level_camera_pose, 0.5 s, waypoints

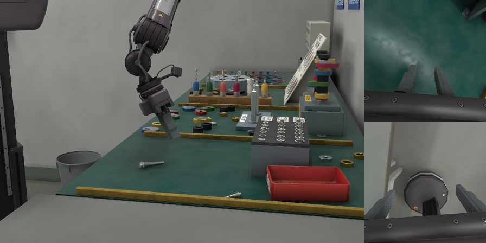R -489 307 808, 0 100 0, -99 0 -13, 110. L -27 319 1203, 42 90 -7, 31 -22 -93, 34. Base. Camera 1311, 0 23 97, 100 1 0
R378577452500600500401500487110 L493580551542590493531478407034 B500500500

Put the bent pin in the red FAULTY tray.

L471590543523594525573501432034
